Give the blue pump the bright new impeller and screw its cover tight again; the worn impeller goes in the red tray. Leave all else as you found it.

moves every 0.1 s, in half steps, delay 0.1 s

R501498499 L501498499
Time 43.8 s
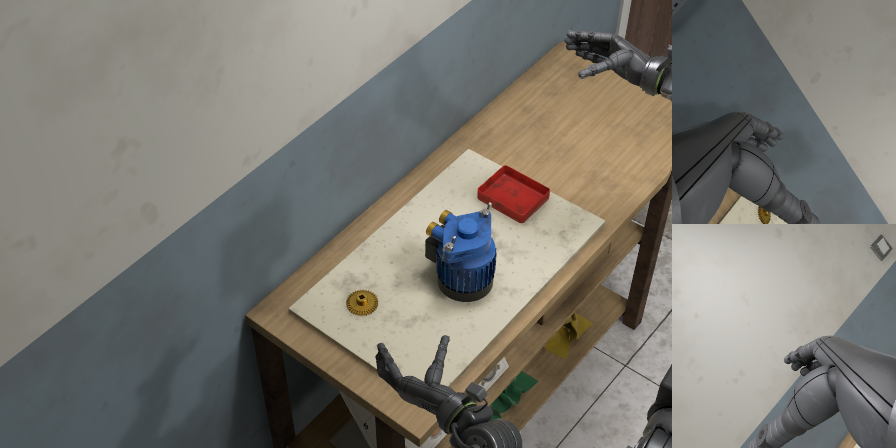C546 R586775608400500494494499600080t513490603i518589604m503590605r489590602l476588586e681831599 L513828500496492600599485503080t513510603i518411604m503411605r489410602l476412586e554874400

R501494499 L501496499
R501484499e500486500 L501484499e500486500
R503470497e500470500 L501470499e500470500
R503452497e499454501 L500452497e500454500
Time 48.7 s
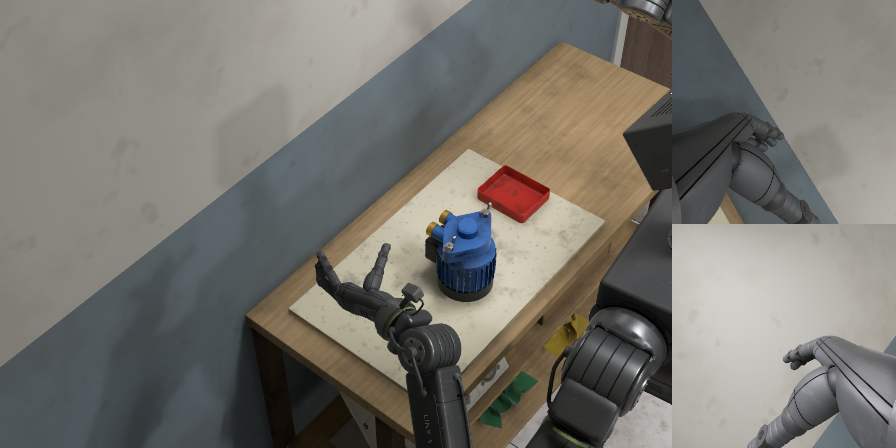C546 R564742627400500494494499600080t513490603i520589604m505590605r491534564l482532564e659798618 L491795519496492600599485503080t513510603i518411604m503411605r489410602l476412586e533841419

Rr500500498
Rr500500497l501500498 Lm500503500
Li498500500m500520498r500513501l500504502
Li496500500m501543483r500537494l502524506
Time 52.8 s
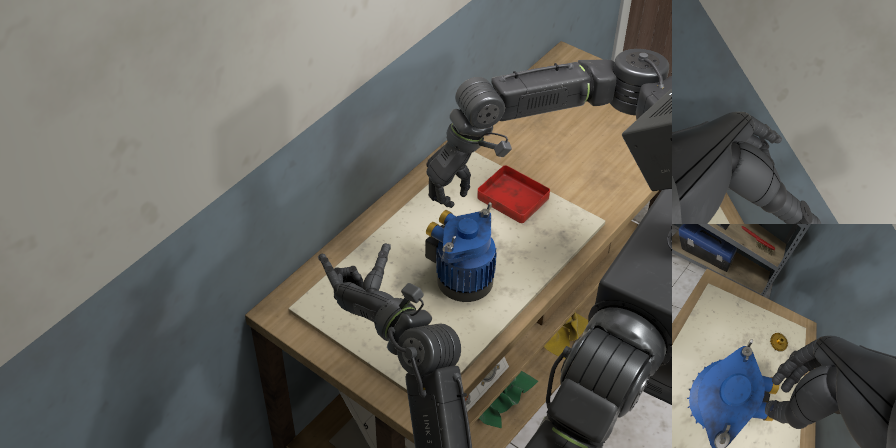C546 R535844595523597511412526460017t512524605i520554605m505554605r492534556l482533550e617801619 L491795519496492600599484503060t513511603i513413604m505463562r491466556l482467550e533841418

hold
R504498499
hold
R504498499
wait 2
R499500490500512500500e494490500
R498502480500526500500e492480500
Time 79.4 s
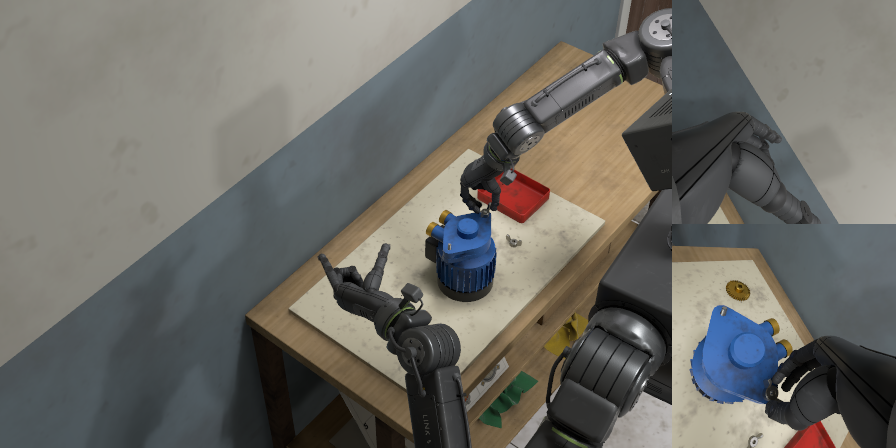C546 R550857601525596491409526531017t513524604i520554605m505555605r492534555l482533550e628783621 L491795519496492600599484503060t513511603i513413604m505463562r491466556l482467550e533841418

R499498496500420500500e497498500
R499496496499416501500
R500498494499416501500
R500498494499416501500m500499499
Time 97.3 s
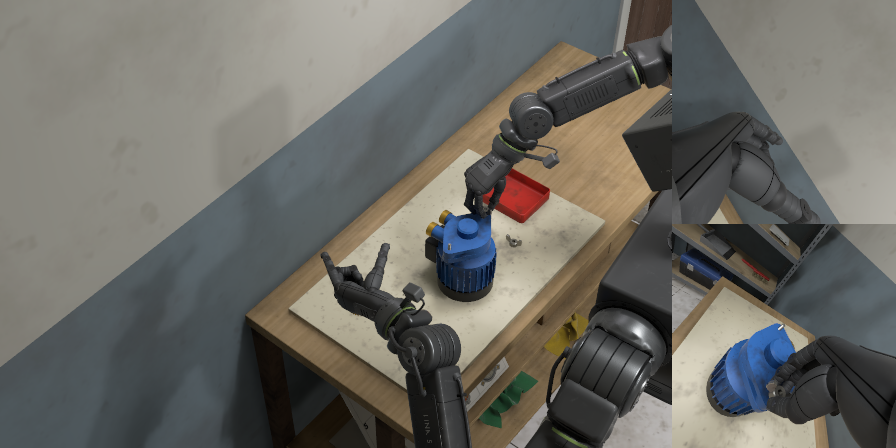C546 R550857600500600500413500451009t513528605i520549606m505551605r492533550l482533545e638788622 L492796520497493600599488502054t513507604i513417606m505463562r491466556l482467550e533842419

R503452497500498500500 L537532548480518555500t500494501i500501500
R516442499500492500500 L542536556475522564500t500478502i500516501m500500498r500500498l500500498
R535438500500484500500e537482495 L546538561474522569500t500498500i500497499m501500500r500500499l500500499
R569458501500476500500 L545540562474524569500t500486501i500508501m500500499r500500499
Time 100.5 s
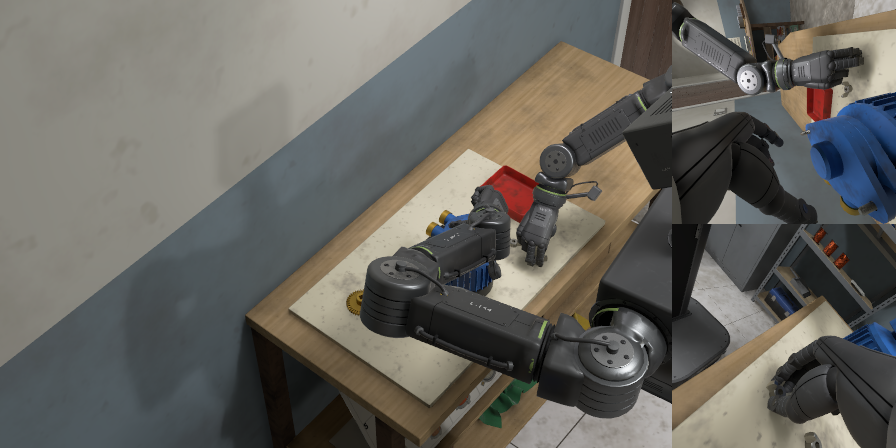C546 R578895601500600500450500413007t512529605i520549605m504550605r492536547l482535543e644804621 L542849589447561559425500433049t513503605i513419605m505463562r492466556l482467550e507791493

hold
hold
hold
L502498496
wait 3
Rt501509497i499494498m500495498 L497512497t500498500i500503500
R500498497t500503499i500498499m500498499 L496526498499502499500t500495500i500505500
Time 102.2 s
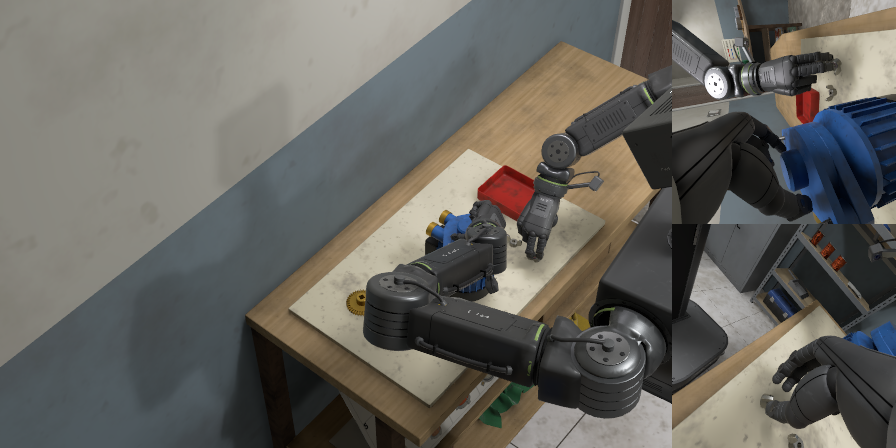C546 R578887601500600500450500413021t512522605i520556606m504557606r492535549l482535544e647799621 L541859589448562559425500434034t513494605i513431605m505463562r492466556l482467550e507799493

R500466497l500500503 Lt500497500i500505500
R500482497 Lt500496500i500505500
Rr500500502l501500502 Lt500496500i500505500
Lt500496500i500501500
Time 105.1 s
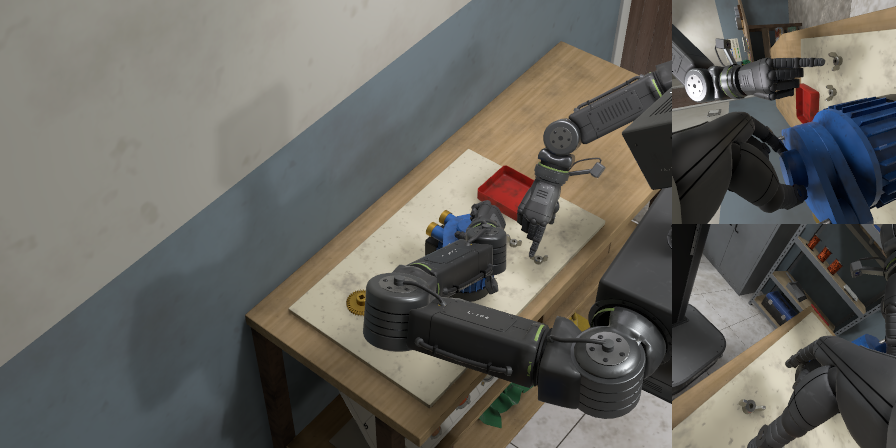C546 R578880601500600500450500413059t513490603i513586605m505537565r492534555l482533550e650797621 L541859589448562559425500434021t513485604i514439605m505462553r491465547l482465543e507799493

hold
hold
Rt500502501i500499500
Rt500511501i499494501 L500496497497500503500
Rt500516501i499489501 L500492497497500506500t503477494r500499499
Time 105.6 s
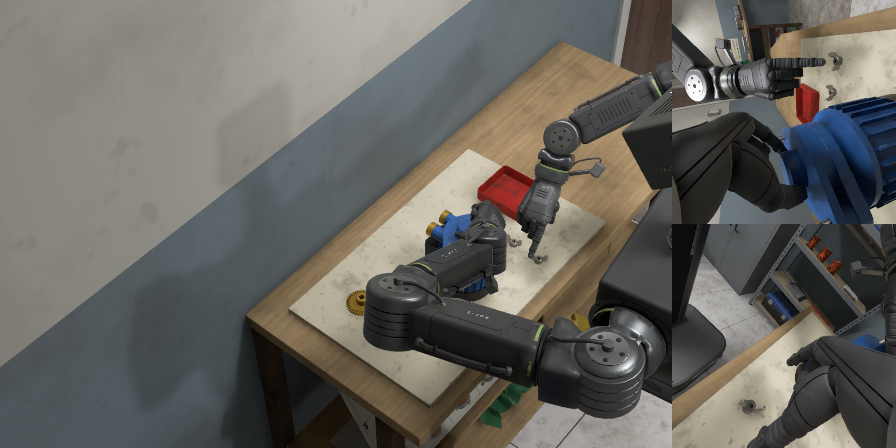C546 R578880601500600500450500413060t513490603i513588604m505537563r492534555l482533550e650797621 L541859589448562559425500434021t513485604i514439605m505462553r491465547l482465543e507799493

Rt500512501i500486501 L500482497
Ri500494500 L502474496
Ri500495500 L502464496
Rt500501498 L502462496
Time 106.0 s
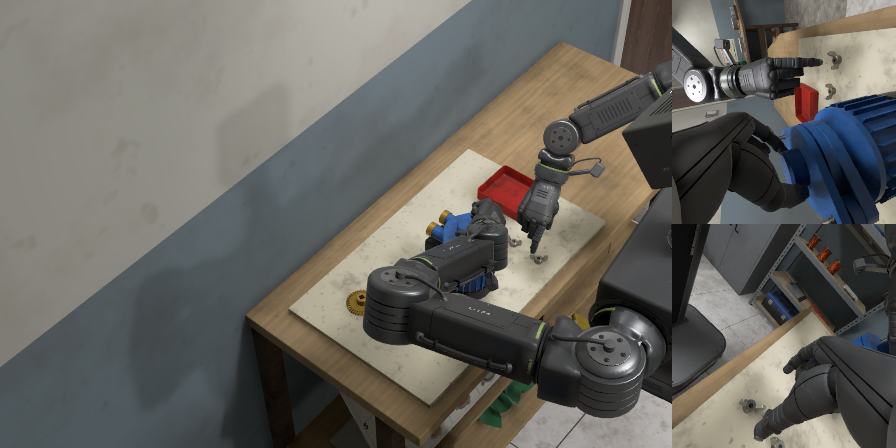C546 R578880601500600500450500413038t513505607i513575605m505537563r492534555l482533550e650797621 L541857589447561558425497434021t515484604i514438605m505462553r491464547l482465543e507796494

Rt500498500i500492500m500500499 L500460497500500500500
Rt500498499i500499500 L502460496
Rt500501500i500498500 L500460494
R499494496t501511500i501491500m500500499r500500499l500500499 L493460487500498500500
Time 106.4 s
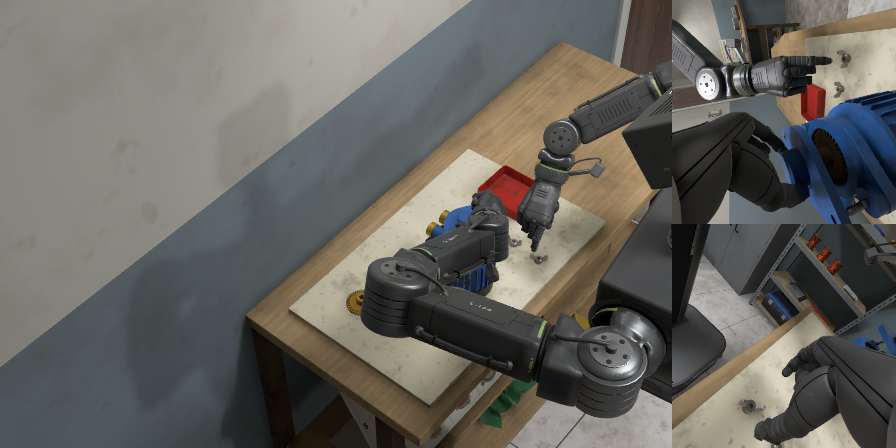C546 R578880601500600500450500413037t513503605i513570605m505537562r492534555l482533550e650797621 L541851589447561558425497434021t515484604i514438605m505462553r491464547l482465543e507791494

R489480491507502507500t500501500i500501500m500500501r499500500l500499500 L470464465500492500500e487466468
R472460485514506517500t500500499i500503500m500500501 L447472440500488500500e475470438
R451434477523510530500r500500501 L422482417500484500500e469480414
R436414470531512539500t500499500 L409490404500482500500e466490394
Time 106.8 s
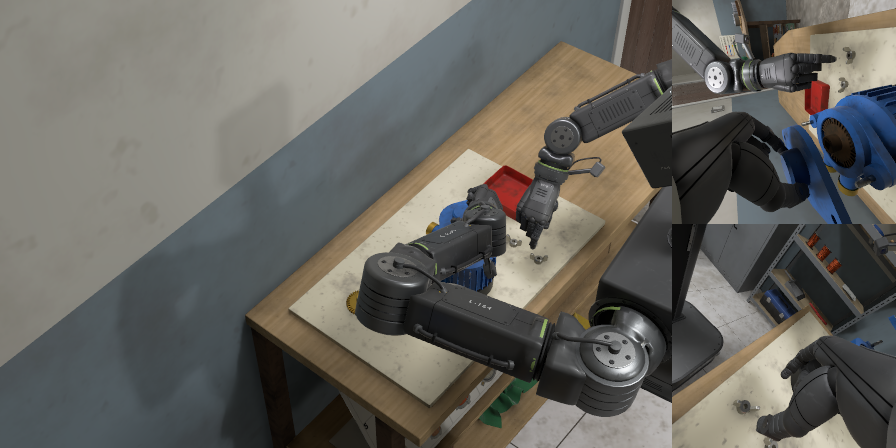C546 R576877601497600503449501414033t513507605i513570605m505537562r491534555l482533550e651796620 L537846585445561556427497432021t515484604i514438605m505462553r491464547l482465543e505786489

R426400465537514548500 L404500398500480500500t499478494e469500386
R422396464538514552500 L405516400500478500500e478512392
R419400464538514555500 L416546411500476500500
R415412465539514556500l500501500 L431578427499476501500
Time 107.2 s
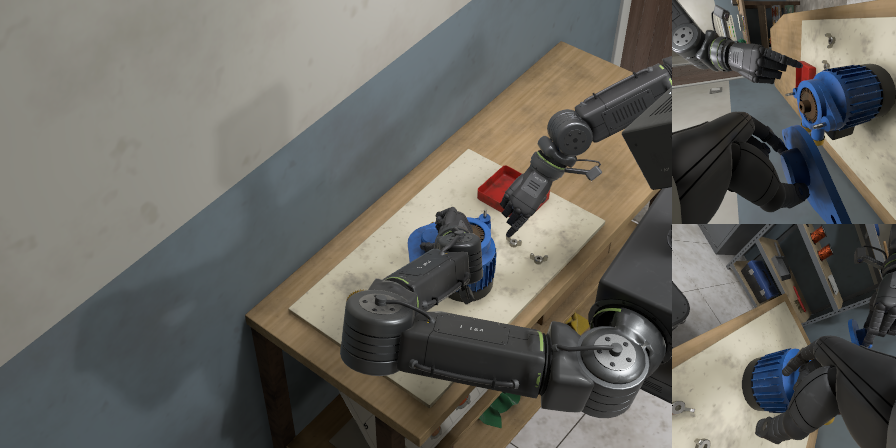C546 R564862597474594523442504419036t513506605i513572605m505537563r492534556l482532550e654792620 L522845569439561550435498424021t515484604i514438605m505462553r491464547l482465543e499785471

R405432463539514554500 L456608451499478501500
R398456462535512549500 L475626471499478501500e507606493
R416486466527510540500 L493638487500480500500e515612513
R446512474519508532500 L500638494500480500500
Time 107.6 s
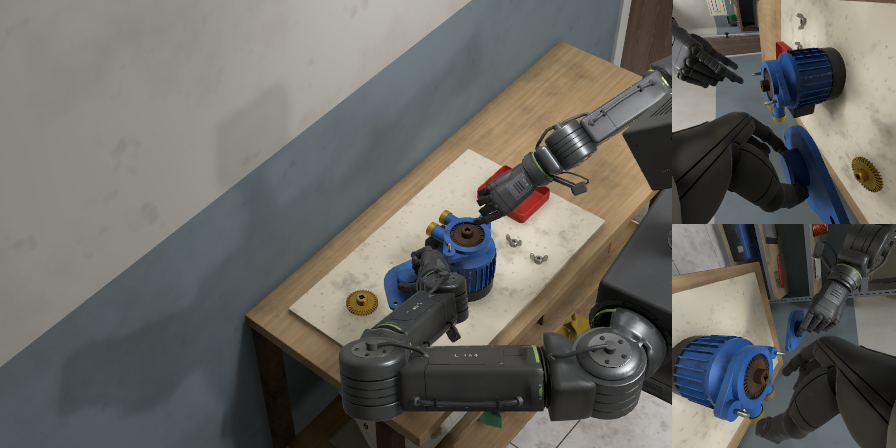C546 R548850592452575545435504424036t513506605i513572605m505537563r492534556l482533550e648793621 L512861559433562542445497416021t515484604i514438605m505462553r491464547l482465543e499798462

R476520487511506520500 L506630497500484500500
L507614499501486501500
L507586499501490501500
L506558497e519544515
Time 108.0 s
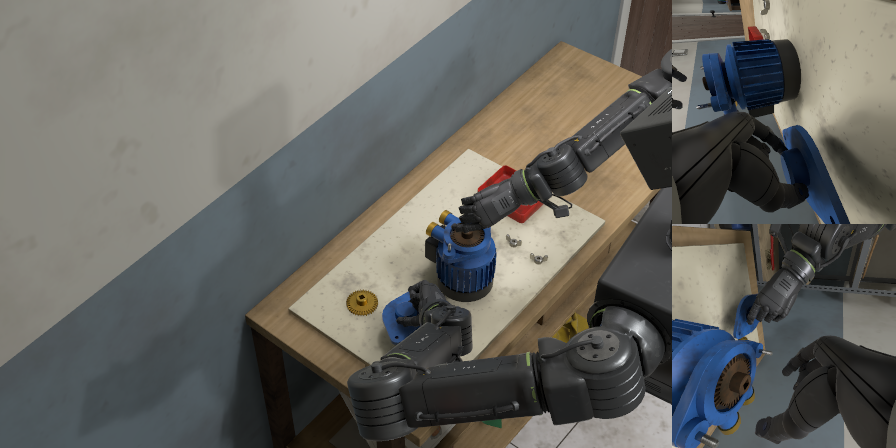C546 R541851589444564552432500427036t513506605i513572605m505537563r492534556l482533550e641801621 L511883559429562535454497411021t515484604i514438605m505462553r491464547l482465543e503816466

L503538497
L504528499
L503518500
hold
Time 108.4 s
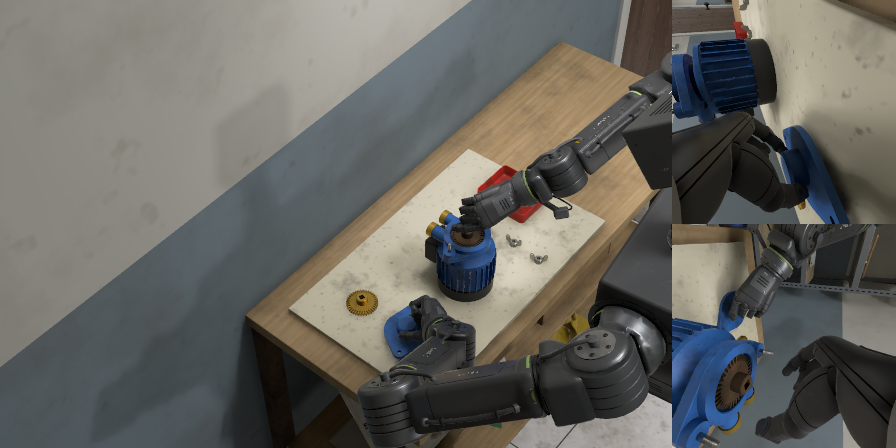C546 R541851589444564553432500427036t513506605i513572605m505537563r492534556l482533550e641801621 L512892559428561533456497410021t515484604i514438605m505462553r491464547l482465543e506823467

hold
hold
L500500497
hold
hold
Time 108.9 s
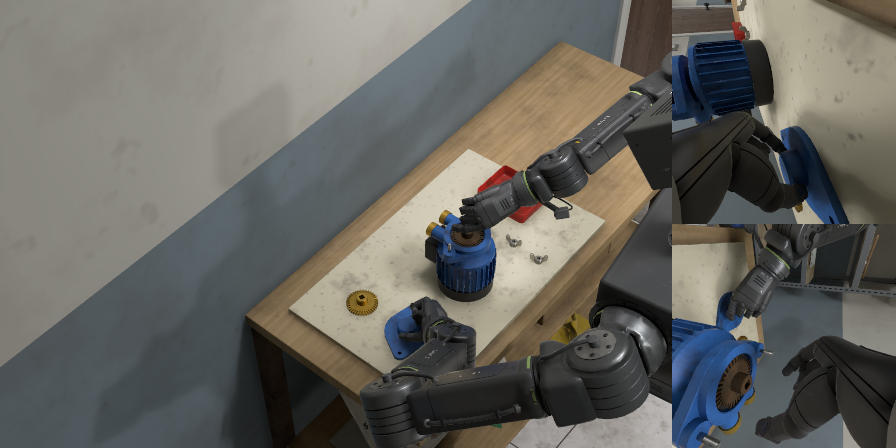C546 R541852589444564553432500427036t513506605i513572605m505537563r492534556l482533550e641801621 L512893559428561533456498410021t514484604i514438605m505462553r491464547l482465543e506823467

R503512497t500501500i500497500
R504526496t500503500i500495500
R506540497
R506544497t500503500i500495500
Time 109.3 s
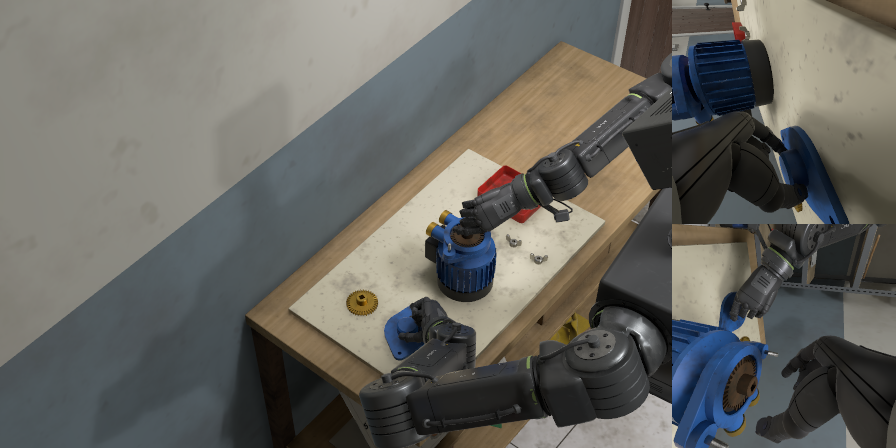C546 R541854589444564553432500427033t513507605i513569605m505537563r492534556l482533550e641802621 L512893559428561533456497410021t514484604i514438605m505462553r491464547l482465543e506823467

R503542497t500503500i500495500
R503534497t500503500i500495500
R501522499t500504500i500495500
Rt500504500i500495500
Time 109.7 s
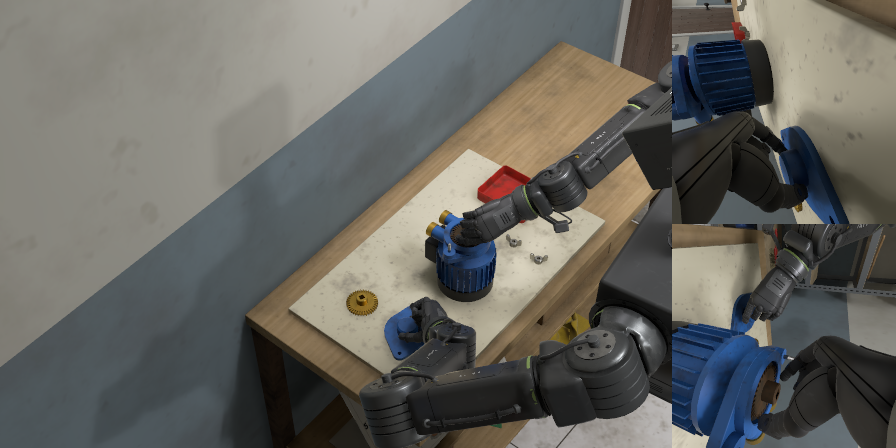C546 R542861589444564553432500427027t513511605i513564605m505537563r492534556l482533550e641806621 L512893559428561533456497410021t514484604i514438605m505462553r491464547l482465543e506823467

Rt500504500i500495500
Rt500505500i500495500
Rt500505500i500495500
Rt500505500i500495500
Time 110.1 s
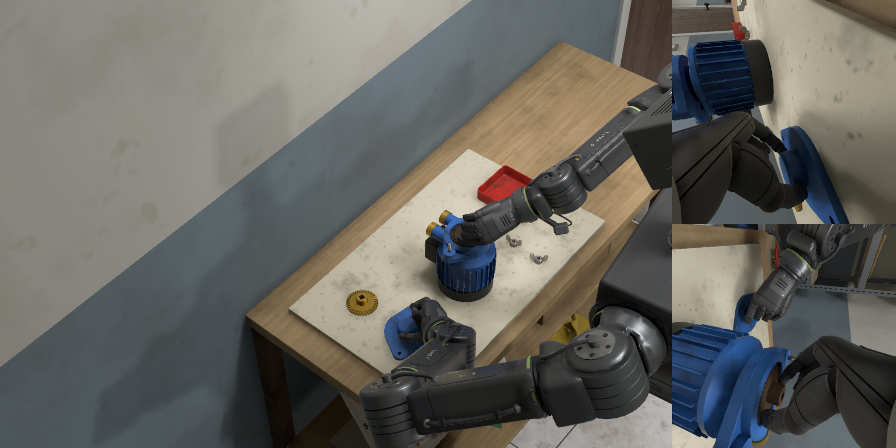C546 R542862589444564553432500427019t513516605i513558605m505537563r492534556l482533550e641807620 L512893559428561533456497410021t514484604i514438605m505462553r491464547l482465543e506823467

Rt499505500i500495500
Rt499505500i500494500
Rt500506500i500498500
Rt500506500i500500499
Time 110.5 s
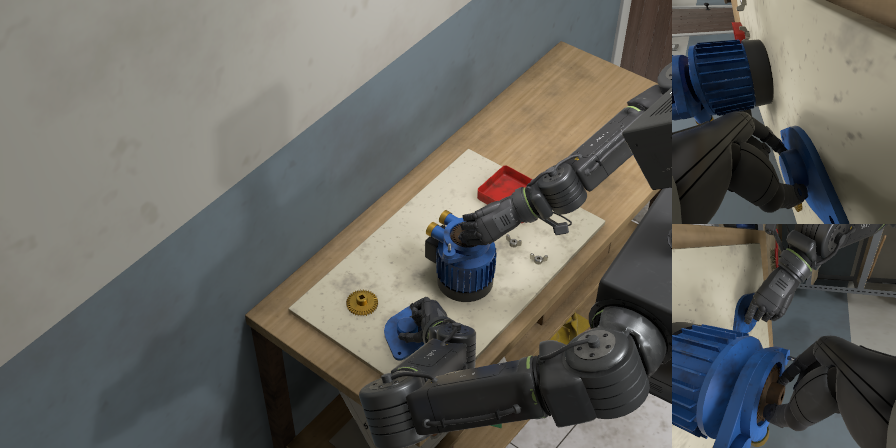C546 R542862589444564553432500427011t512521605i513554606m505537563r492534556l482533550e641807620 L512893559428561533456497410021t514484604i514438605m505462553r491464547l482465543e506823467

Rt500502499i500496499
Rt500506498i501490498m500500499r500500499l500500499
Rt501510497i502484496m500500497r500500497l500500498
Rt501514496i503483494l501500498
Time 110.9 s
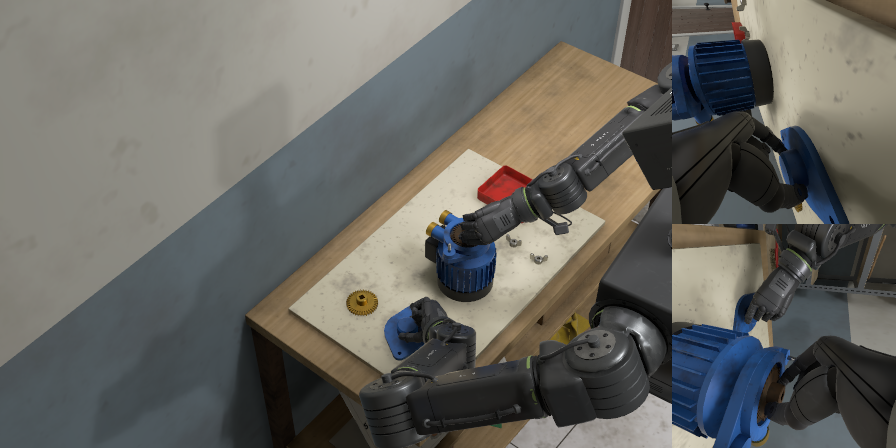C546 R542862589444564553432500427009t513523605i513553606m505537562r492534555l482533550e641807620 L512893559428561533456497410021t514484604i514438605m505462553r491464547l482465543e506823467

Rm500500497l501500498
Rm500500497r500500498l501500498
Ri502485495r500500498 L501498499
Rm500500497r500500498l500500498
hold
Rm500500497r500500498l500500498
R503494497 Lt501486497i501514497
R501480499 Lt500498500i500502500
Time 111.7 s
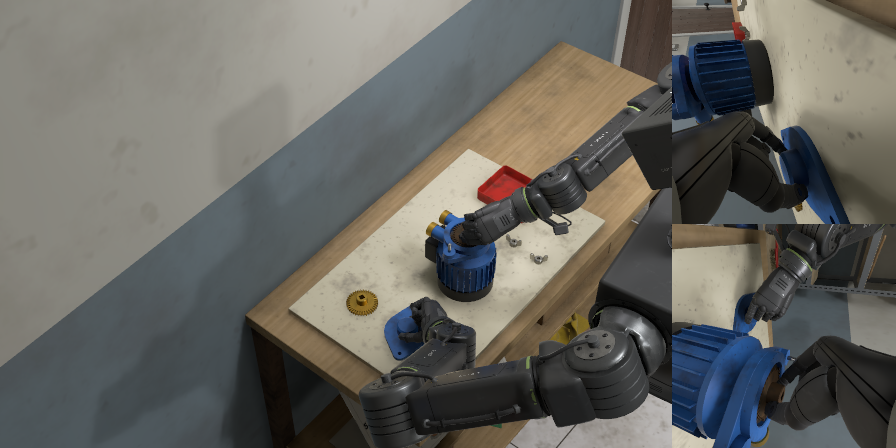C546 R542862589444564553432500427009t513523604i513552606m505537556r492534551l482533546e641807620 L512893559428561533456497410021t514484604i514438605m505462553r491464547l482465543e506823467

R501466499m500500498r499501498l500501498 Lt500501500i500499500
R501456499 Lt500501500i501498500
R501452499 Lt500501500
R499450501 Lt500502500i500498500
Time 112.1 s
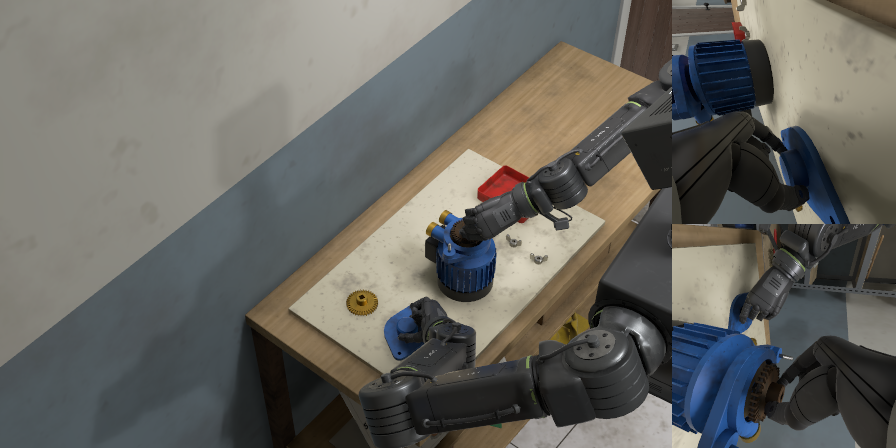C546 R542858589444564553432500427009t513523604i513552606m505537554r492534548l482534544e641805621 L512893559428561533456497410024t514486605i514436605m505462553r491464547l482465543e506823467

R498444513500506500500m500501499r500501499l500501499 Lt499508500i499493500m500501503r500501502l500500501
R504440543500516500500 Lt499508500i499492500m500500505r500501503l500501503
R519442573500526500500 Lt499506500m500500505r500503504l501502506
R542456597501532501500 Lm500500505r500501505
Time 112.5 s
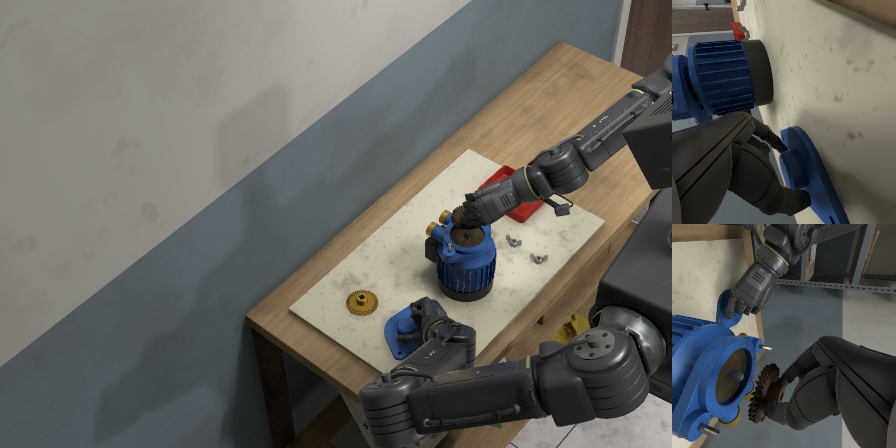C546 R541849592446564554430500429009t513523604i513552606m505538553r491535547l482535543e643800621 L512893559428561533456497410033t513492605i513430606m505463555r491465548l482466544e506823467

R563476608501536501500 L501498499m500501504l500500502
R576496610501536501500 L501496499m500501504r500500503l500500502
R579516607500536500500 L501488499
R571538604500536500500 L500468497r500500502
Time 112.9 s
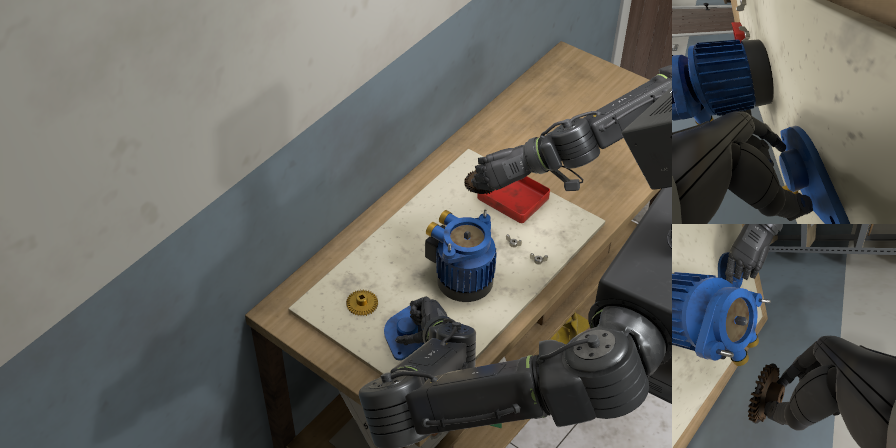C546 R550844609456564564418500443009t513523604i513552606m505538552r491535547l482535542e656796619 L512893559428561533456497410036t513495605i513428605m505463561r491466553l482467548e506823467

R561560602501536499500 L494444500500508500500l500500501
R550582593501536499500 L483416508501526499500
R544598585501534499500 L461408523501546499500r500500501
R540610575501534499500e479524506 L432424545503560497500
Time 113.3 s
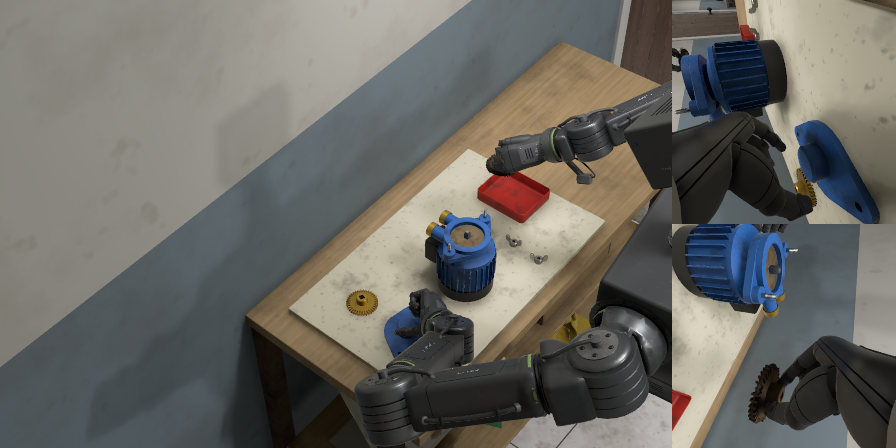C546 R561853627470564571408500461009t513523604i513552606m505538552r491535547l482535542e664797616 L511885559430561536452497412036t513495605i513428605m505464562r491466555l482467550e504818466

R538616569500534500500 L410454562503566497500
R533618565501534501500 L400490572503568497500
R528612556501530501500 L408520562501562499500
R522594537501522499500 L435542539501548499500
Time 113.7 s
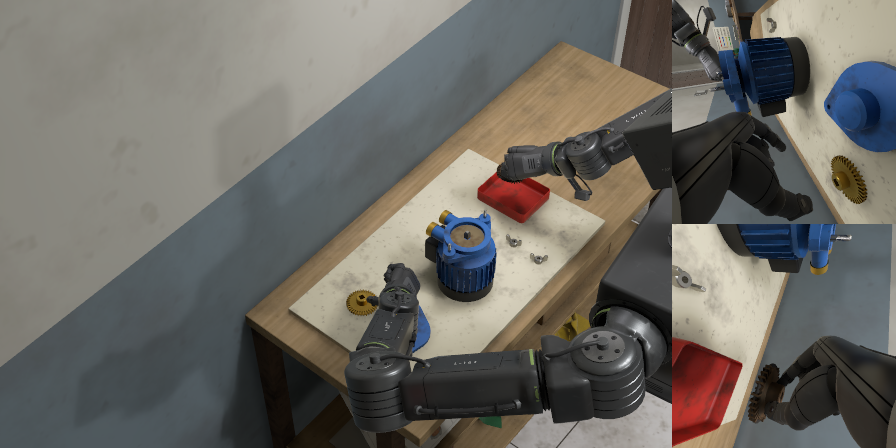C546 R568871640485564575402500480009t513523604i513552606m505538552r491535547l482535542e660802617 L499876570447561559425499434036t513495605i513428605m505464562r491466556l482467550e501809466

R512570519501514499500 L466546516501532499500
R506538503 L489532502
L497516497500508500500
L502504496500502500500
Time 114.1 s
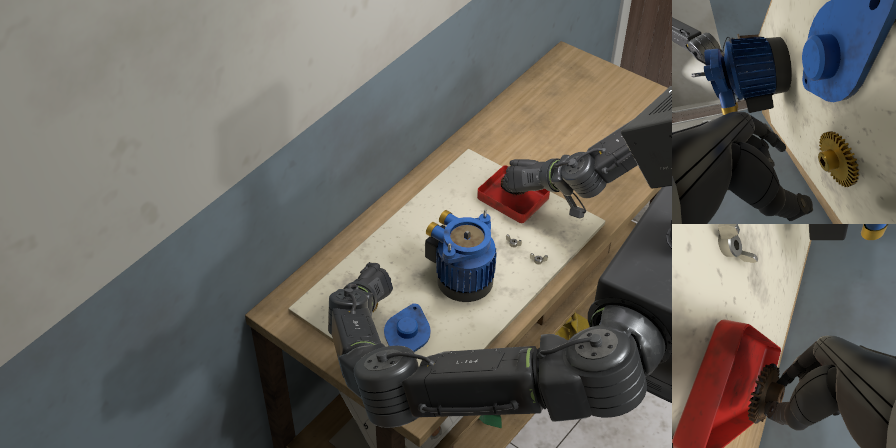C546 R571885645493563577401501490009t513523604i513552606m505538552r491535547l482535542e655808618 L491883576463561570412500453036t513495605i513428605m505464562r491466556l482467550e505818473

hold
hold
R500498497
R500502497
R502506496
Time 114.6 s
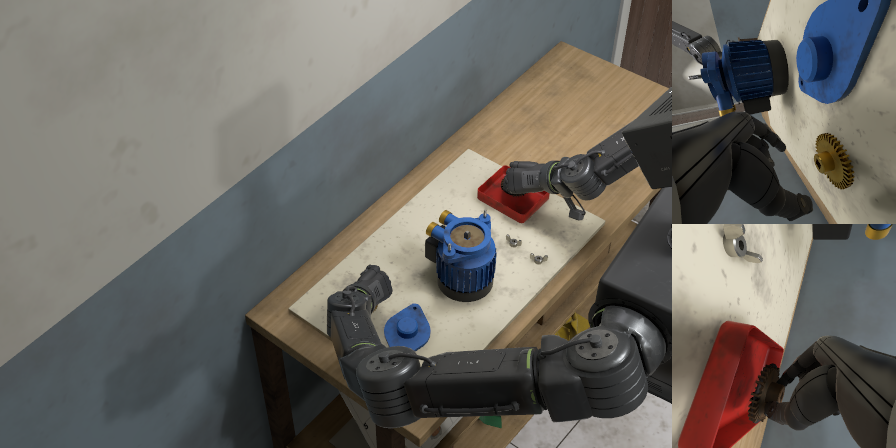C546 R571886645493563577400501490009t513523604i513552606m505538552r491535547l482535542e655808618 L491884576463561570411500454036t513495605i513428605m505464562r491466556l482467550e505819474

R500510497
R500510497
R500510497
R500510497
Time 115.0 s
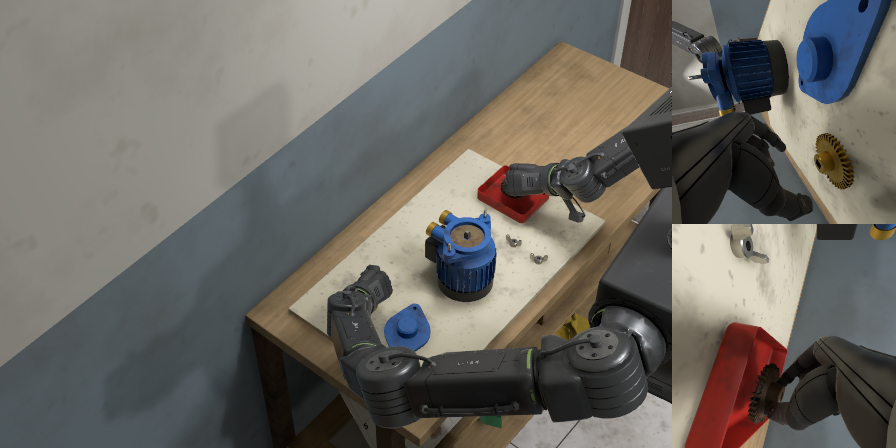C546 R571887645493563577400501490009t513523604i513552606m505538552r491535547l482535542e654809618 L491884576463561570411500454036t513495605i513428605m505464562r491466556l482467550e505819474

R500510497
R500510497
R500512497
R500512497499500501500
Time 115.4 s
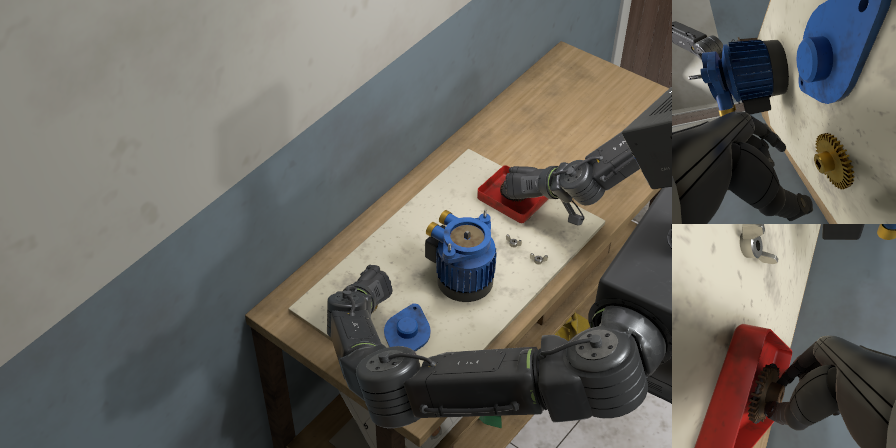C546 R571889645493563577400501490009t513523604i513552606m505538552r491535547l482535542e653810617 L491884576463561570411500454036t513495605i513428605m505464562r491466556l482467550e505819474

R500512497
R502510496
R503510497
R502510496t500513496r500501500
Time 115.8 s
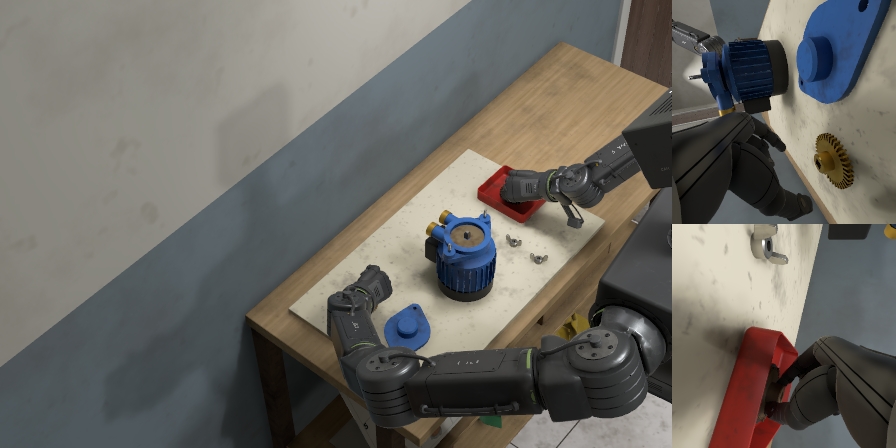C546 R571892645492564577400500490009t513523604i513552606m505538552r491535547l482535542e652812617 L491884576463561570411500454036t513495605i513428605m505464562r491466556l482467550e505819474

R500508497
hold
R500498497
hold
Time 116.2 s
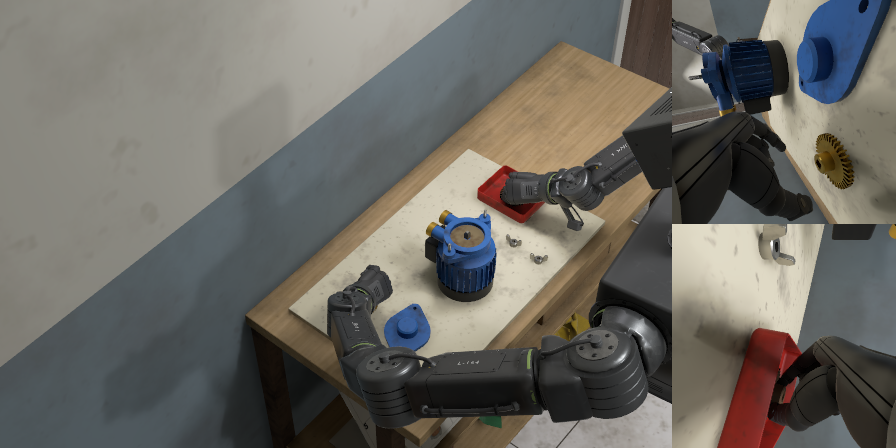C546 R571893645492564577400500490009t512523604i513552606m505538552r492536547l482535542e652813617 L491884575463561570411500454036t513495605i513428605m505464562r491466556l482467550e505819474

hold
hold
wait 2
R501496499t501512497i502488496 L500510500t500499500i500501500
Rt500505499i501495499 L497524503t500495500i500505500
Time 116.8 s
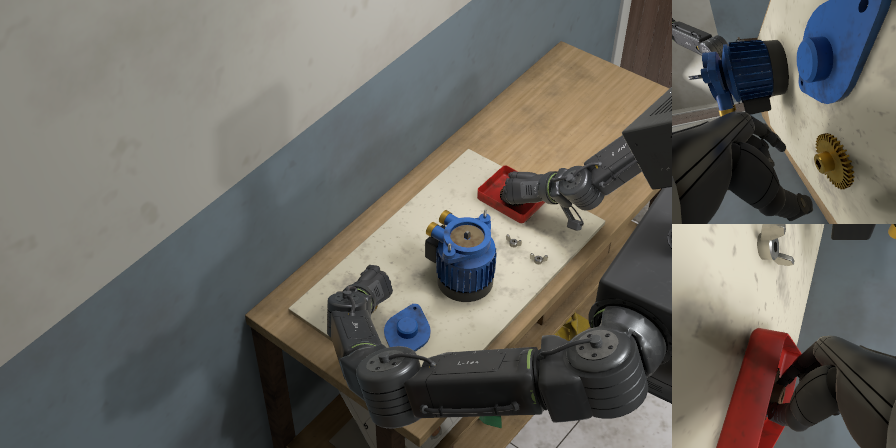C546 R571893645492564577400500490009t512522604i513552606m505538552r492536547l482535542e652812617 L491884575463561570411500454036t513495605i513428605m505464562r491466556l482467550e505819474

R501494499t500499500i500501500 L497538506
R500492497i500501500 L497542506i500505500
R500478497t500498500i500502500 L499540501t500496500i500505500
R500462497t500498500i500502500 L500534500t500496500i500505500
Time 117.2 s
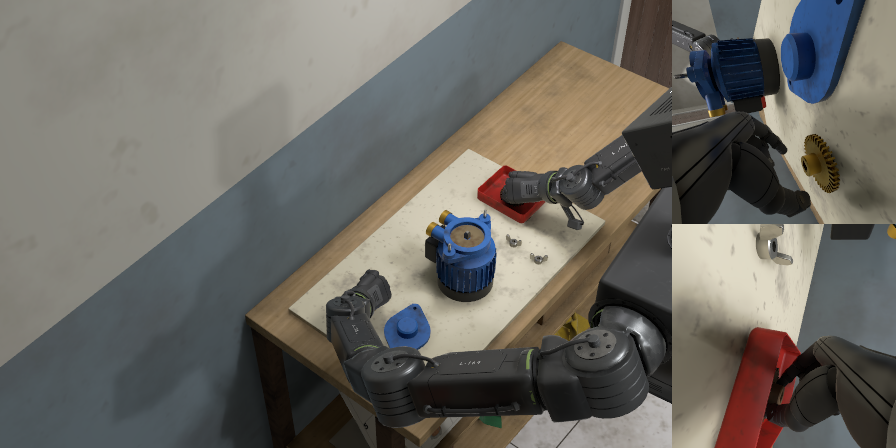C546 R571892645492564576400500490012t512521605i513553606m505538552r492536547l482535542e652812617 L490889577464561570411500454030t513490605i513432605m505464562r491466556l482467550e508823477

R501440499t500496500i500505500 L500522497i500505500
R500426497t500495500i499507500m500500502r500500503l500499501 Lt499496500i499505500
R501430499t501498500m500499506l500498504 Lt499496500i499505500
R500442497i500503499m500499507r500498506l500499503 Lt500496500i500505500
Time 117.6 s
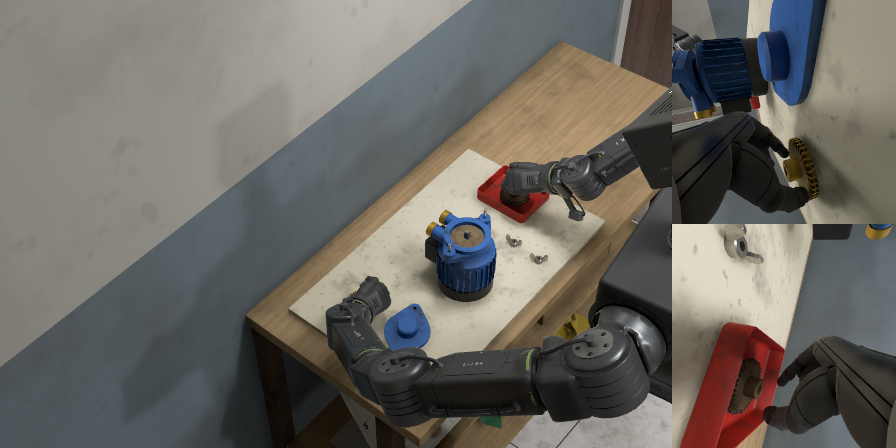C546 R571885645493564577400500490018t512518605i513558606m505538553r492536548l482535543e656808617 L490894577464561570411500454023t513486605i513438605m505464562r491466556l482467550e510826479

R500464497m500499506l501499505 Lt500495500i500506500
Rt500501500m500500504r500500503 Lt500495500i500506500
Rm500500503r500500502l501499503 Lt500495500i500506500
Lt500495500i500506500
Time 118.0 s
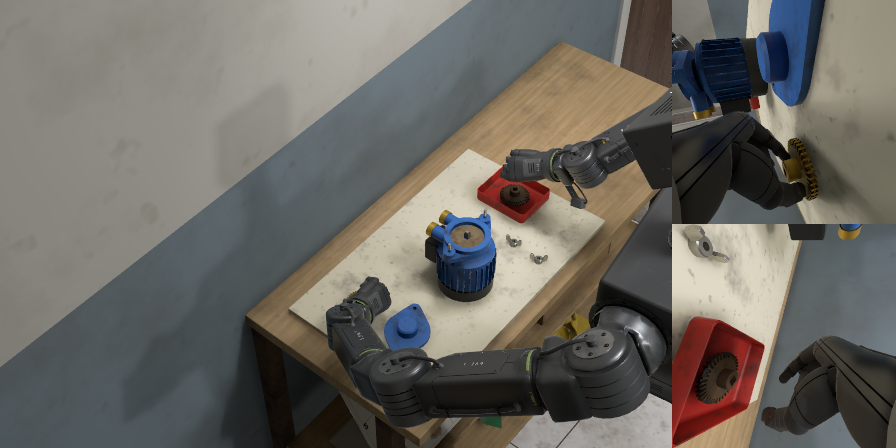C546 R571877645492564577400500490019t513517604i513561605m505537560r492534553l482533548e658805617 L490894577463561570411500454015t513481605i513444606m505464562r491466556l482467550e510826479

Rl500500502 Lt500495500i501506500
Rm500500501r500499501 Lt500498499i500503499
Lt500493498i501508497m500500499r500500499
Lt501488497i502512496m500500497r500500497l501500498
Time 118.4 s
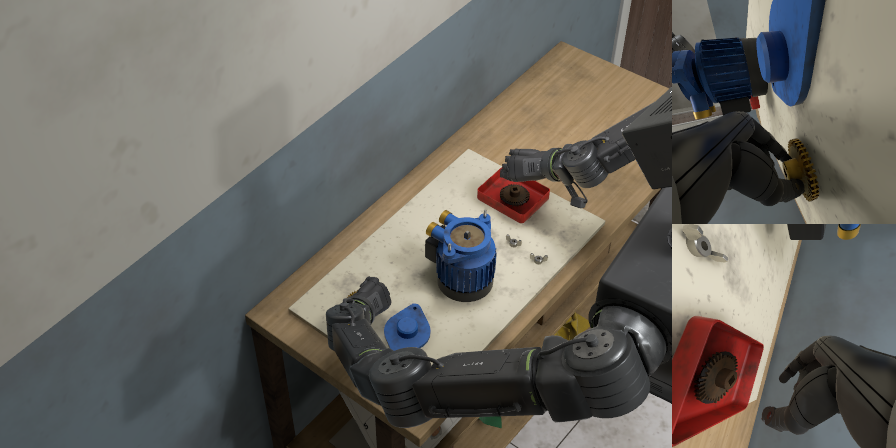C546 R571877645492564577400500490018t513518604i513561605m505536562r492534555l482533550e659805617 L490894577463561570411500454010t513479605i513448606m505464562r491466556l482467550e510826479

Lt501485496i502514495
Lm500500497
Lt501485496i502514495m500500497r500500498l501500498
Lr500500498
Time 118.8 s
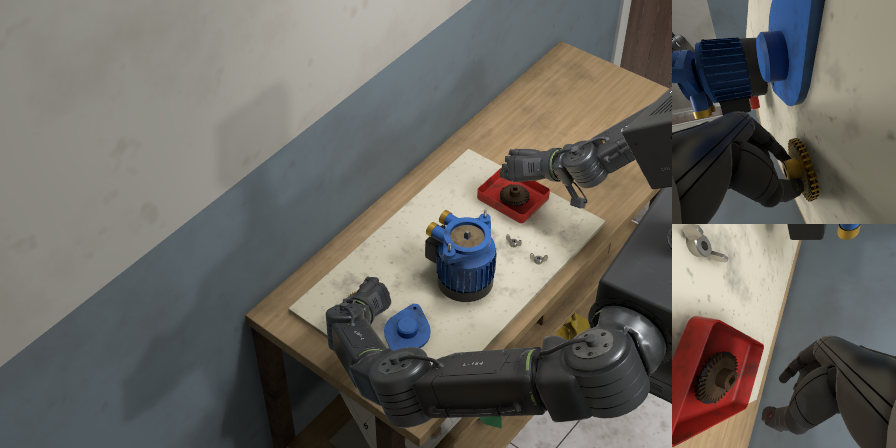C546 R571877645492564577400500490018t513518604i513561605m505536562r492534555l482533550e659805617 L490894577463561570411500454009t513478604i513449605m505463559r492466553l482467548e510826479

Rt500499500i500501501 Lm500500497r500500498l501500498
Rt500493501i501508502m499501510
Rt500483501i503518501m499510527 Lm500500497r500500498l500500498
Rt500476500i503520500m499533540
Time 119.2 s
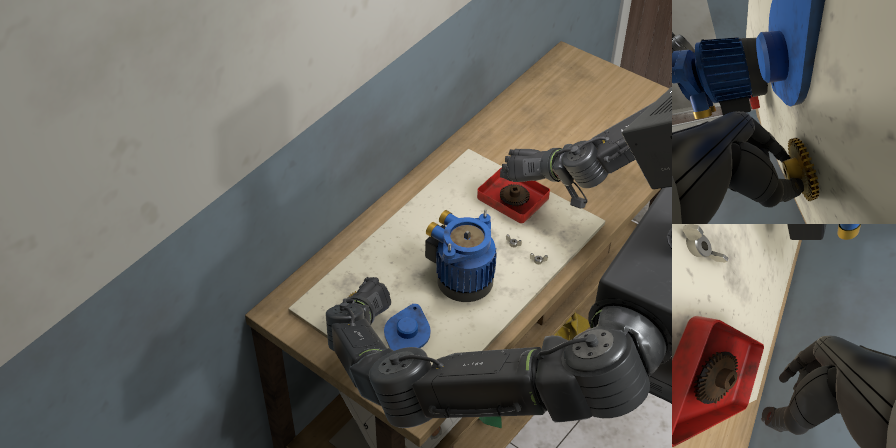C546 R571877645492564577400500490021t513516605i513564606m505536564r492534555l482533550e659805617 L490894577463561570411500454009t513478604i513449605m505463556r492466551l483467546e510826479

Rt500478498i505519498m500550533
Ri505512498m501540517 Lm500499498r500499498l500499499
Rm501525502
Rm501510499
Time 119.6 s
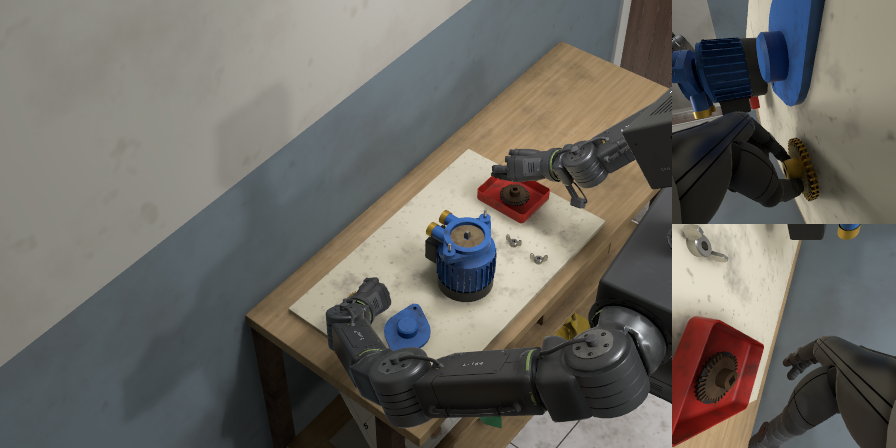C546 R571877645492564577400500490079t513491604i518587605m504579606r492534555l482533550e659805617 L490894577463561570411500454009t513478604i513449605m505463554r492466549l482467544e510826479

hold
R502498490497496497500t500505501i500495500m500493500 L500488497r500499499l500499499
R503500477493486493500t500511501i500489500m500488500 L500468497
R508502459483474485500t500515501i500489500m500488500 L507442499500496500500
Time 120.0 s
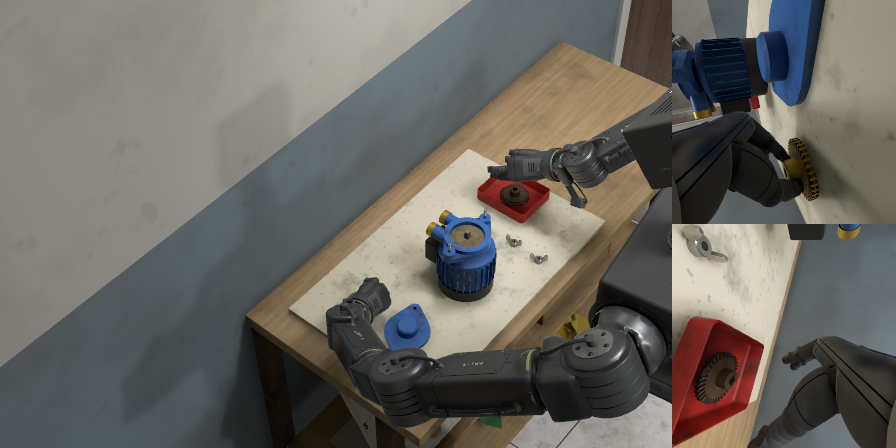C546 R571877645492564576401500490080t513490603i520586605m505587605r492534555l482533550e659805617 L490894577463562570411500454009t513478604i513449605m505462553r492465548l482466544e510826479

R513502441474460478500t500513500m500488500 L521416502500490500500
R516504427467452474500t500511500i500493499m500495500 L539396507500486500500
R518502420464446471500t500506500i500496500m500495500 L555386512500482500500
R515504417463444472500i500495500m500496500 L563384512501480499500
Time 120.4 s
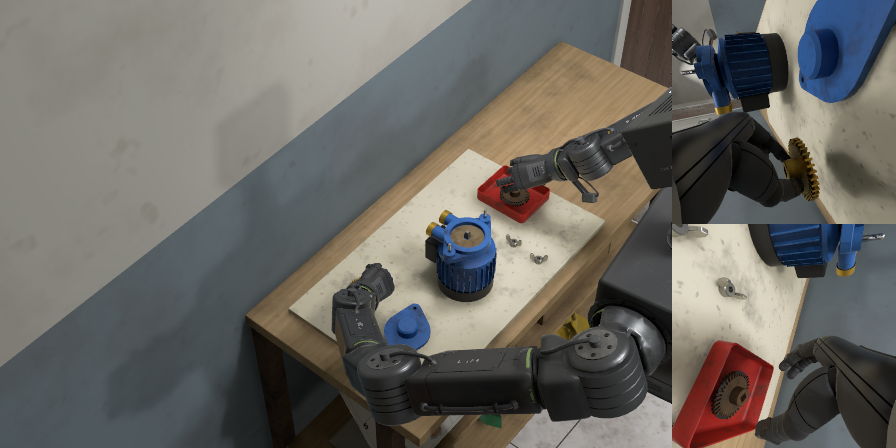C546 R572879637487574566405509471054t513506604i520574605m505572605r492534555l482533550e662801617 L493882578460562568414500450009t513478604i513449605m505462553r492465547l482465543e505817475

R512502420463446472500t500503500i500499500m500498500 L566386512501480499500
R511504421463446472500t500501500i500499500m500499500 L570392513501480499500
R512504420463446472500t500503500i500498500m500499500 L580398515500478500500
R512504417461444471500t500499500 L593410520500478500500
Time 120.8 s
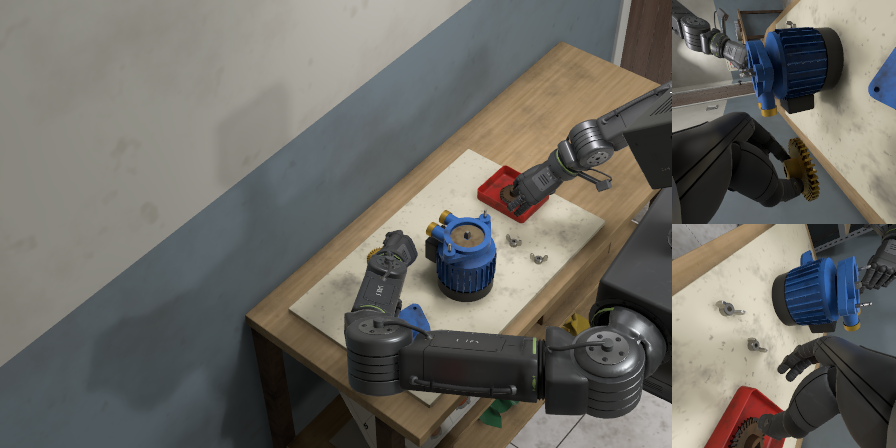C546 R575880624484588545420515441047t513510605i520570605m505570605r492534555l482533550e661796618 L503863580453561563420500440009t513478604i513449605m505462553r492465547l482465543e500798475

R511504415458442470500t500499500 L605428521500476500500
R510506417458442470500 L618450523500478500500
R509510425461442471500 L625472525500476500500e539470585
R506516439465448472500 L625490525499478501500e539512585
